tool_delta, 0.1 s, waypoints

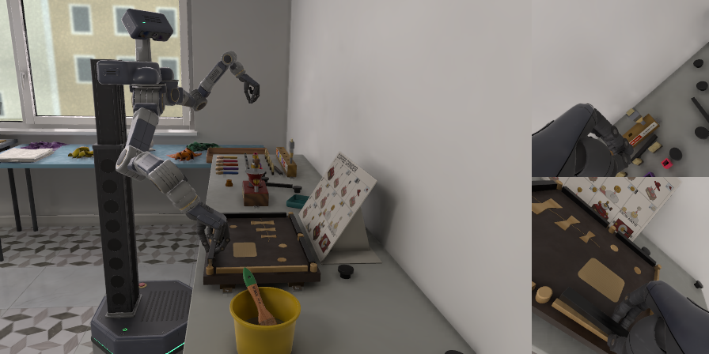R -134 478 1011, 1 100 0, 100 -1 10, 10, tips 15 34 124, 23 59 125, 5 58 125, -10 43 56, -22 42 51. L -70 164 2072, 0 100 0, -100 0 1, 0, tips 14 -40 124, 24 -48 125, 6 -50 125, -10 -41 61, -21 -40 56. Base. Camera 555, 1 26 96, 100 -2 0

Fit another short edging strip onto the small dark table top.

R502495499500501495490t500520493i499491497m500488494r500500500l500500500 L499500500500500499500t501496498i500499500m500501499r500500500l500500499 B500500500
